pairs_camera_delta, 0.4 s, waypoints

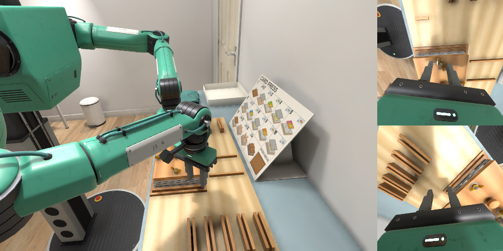R 25 159 584, 7 85 51, -79 -26 55, 38. L -54 47 801, 7 85 52, 98 5 -20, 36. Base. Camera 1360, -7 -86 -51

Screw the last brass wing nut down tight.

R: position x=-1 y=-1 z=+1 | L: position x=+3 y=+15 z=+8 rotation rx=+0.6 ry=+9.8 rz=+5.6 grip=-6 | base forward=+0 left=+0 turn_left=+0.0
